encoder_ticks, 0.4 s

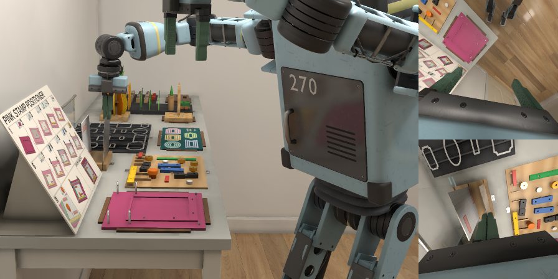R joints 76 91 -74 90 89 -78 -61, 355 -628 978, 4 -3 -100, -87 50 -5, 0. L joints 112 0 -67 76 95 -114 79, 430 -44 1228, 0 0 -100, 0 100 0, 110. Torso joints 498. Base. Camera 978 879 1325, -54 -81 -25, -84 55 4
2917,3085,1208,3071,3059,1160,1355,0,3324,2050,1281,2914,3126,750,2945,110,498,0,0,2048

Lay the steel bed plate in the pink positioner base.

2936,3080,1250,3174,3052,1089,1461,0,3323,2050,1281,2914,3125,750,2945,110,498,0,0,2048
